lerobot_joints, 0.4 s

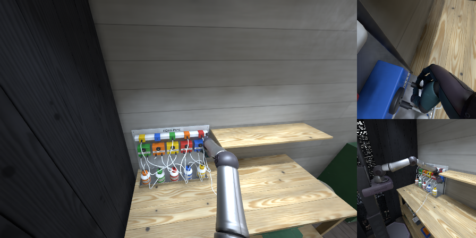R joints 21 78 17 39 -28 42 104, 806 -180 228, 47 44 -76, -1 -86 -50, 1, tips 18 35 106, 19 57 108, 7 45 63, -10 42 56, -22 42 51. Torso joints 917. Base. Camera 35 141 1011, 87 -11 -47, -13 -99 0
{"j1.pos": 20.8, "j2.pos": 77.7, "j3.pos": 17.4, "j4.pos": 39.1, "j5.pos": -28.3, "j6.pos": 42.0, "j7.pos": 103.5, "grip.pos": 1, "thumb_x.pos": 18.2, "thumb_y.pos": 35.3, "thumb_z.pos": 105.8, "index_x.pos": 18.7, "index_y.pos": 57.2, "index_z.pos": 107.7, "middle_x.pos": 6.5, "middle_y.pos": 44.7, "middle_z.pos": 62.7, "ring_x.pos": -10.1, "ring_y.pos": 42.1, "ring_z.pos": 56.1, "little_x.pos": -22.0, "little_y.pos": 42.1, "little_z.pos": 50.7, "t1.pos": 916.9, "forward.pos": 0.0, "left.pos": 0.0, "turn_left.pos": 0.0}

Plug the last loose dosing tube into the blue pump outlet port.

{"j1.pos": 19.7, "j2.pos": 79.1, "j3.pos": 17.0, "j4.pos": 35.3, "j5.pos": -28.1, "j6.pos": 44.8, "j7.pos": 104.0, "grip.pos": 0, "thumb_x.pos": 20.3, "thumb_y.pos": 54.5, "thumb_z.pos": 92.9, "index_x.pos": 22.6, "index_y.pos": 37.6, "index_z.pos": 94.2, "middle_x.pos": 6.6, "middle_y.pos": 44.7, "middle_z.pos": 62.6, "ring_x.pos": -10.6, "ring_y.pos": 41.6, "ring_z.pos": 56.8, "little_x.pos": -21.6, "little_y.pos": 42.2, "little_z.pos": 50.5, "t1.pos": 916.9, "forward.pos": 0.0, "left.pos": 0.0, "turn_left.pos": 0.0}
